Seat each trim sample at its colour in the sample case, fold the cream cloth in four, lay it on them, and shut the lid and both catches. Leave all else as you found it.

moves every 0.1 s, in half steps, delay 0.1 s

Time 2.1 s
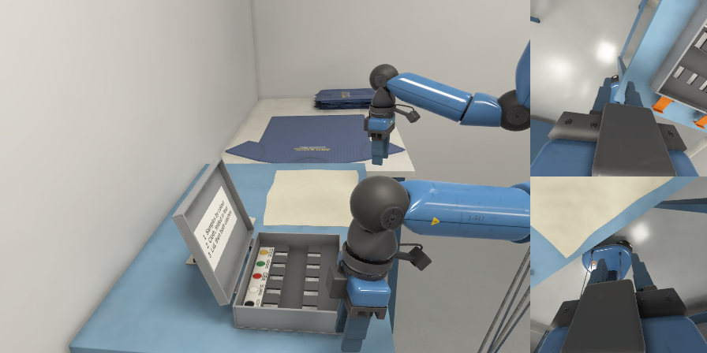C524 R576615523500600500552500586045e645573485 L525623368483599499493500600028e612575383

B510492493
B515488490
B519484486
B523480482
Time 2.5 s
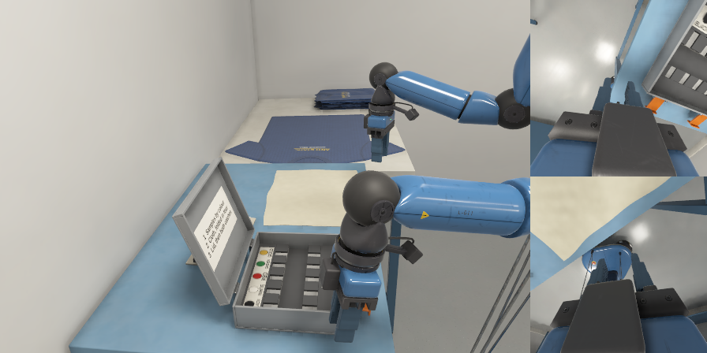C524 R577615530500600500554500584045e645573493 L521623377483599500495499600028e609575392

B527477480
B530475478
B533473475
B535471474
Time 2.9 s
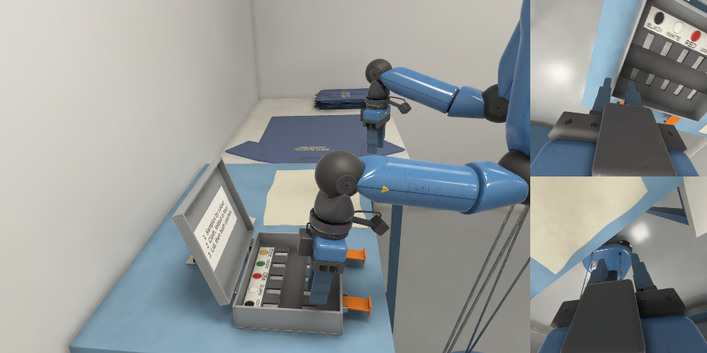C524 R579615551500600500559500581045e644573510 L514623401483599501502500600028e602575411

B536469473
B537468472
B538468472
B537468472
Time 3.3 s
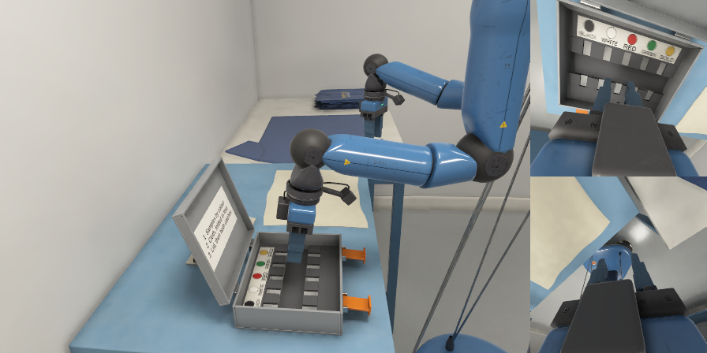C524 R584615577500600500566500575045e646573530 L506623433483599502510500599028e595575436

B536469472
B535471474
B533473476
B529475478
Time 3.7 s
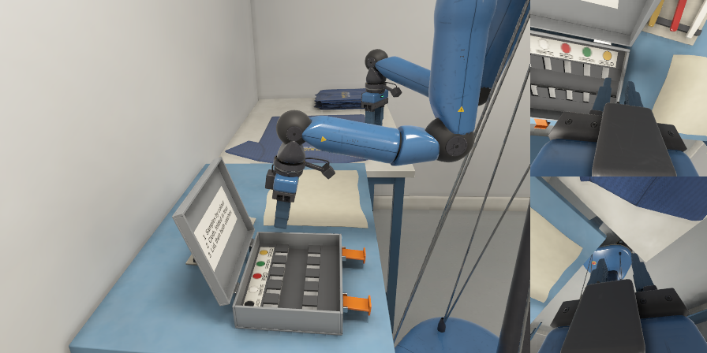C524 R591615602500600500572500570045e649573550 L502623465483599503518500598028e590575460

B526478480
B523481483
B519484486
B514488490
